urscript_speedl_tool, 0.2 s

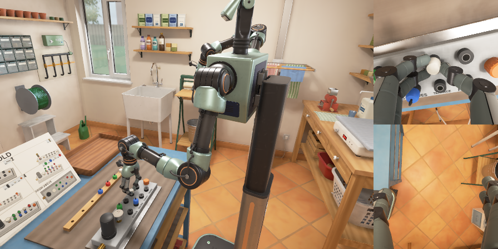R 62 301 1422, -29 90 33, 15 -29 94, 126, tips 0 -75 146, 12 74 147, -12 74 147. L -234 674 795, -1 100 -2, 54 2 84, 11, tips 0 13 144, 12 -16 146, -12 -15 146. Base. Camera 745, 1 39 92, 100 -3 0

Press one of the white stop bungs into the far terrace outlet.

speedl(in_tool([0.000, 0.000, 0.000, 0.00, 0.00, 0.00]), a=5) # right
rq_move(0) # right
set_thumb([0.000, 0.000, 0.000]) # right
set_index([0.000, 0.000, 0.000]) # right
set_middle([0.000, 0.000, 0.000]) # right
speedl(in_tool([-0.002, -0.002, 0.004, 0.00, 0.00, 0.00]), a=5) # left
rq_move(255) # left
set_thumb([0.000, 0.120, 0.070]) # left
set_index([0.000, -0.106, 0.048]) # left
set_middle([0.000, -0.098, 0.047]) # left
set_base([0.000, 0.000, 0.00])
